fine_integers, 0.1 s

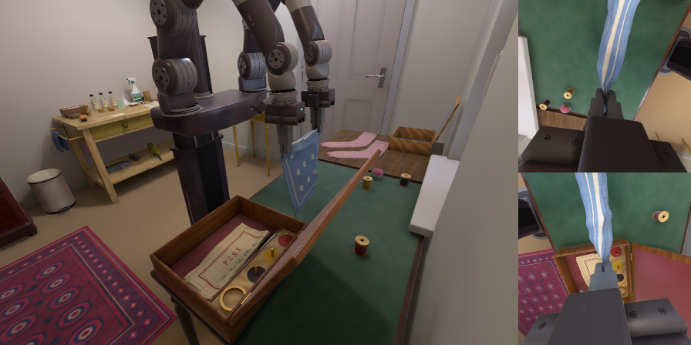R 416 -129 1024, 5 0 -100, 100 2 5, 3. L 416 71 1025, 5 1 -100, -100 -2 -5, 8. Base. Camera 728 -639 1269, -56 69 -47, 80 60 -6
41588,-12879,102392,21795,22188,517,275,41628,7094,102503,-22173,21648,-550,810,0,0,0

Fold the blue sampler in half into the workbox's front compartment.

40863,-15421,106231,21836,22036,651,603,41060,4427,106335,-22015,21682,-669,455,-2,10,1
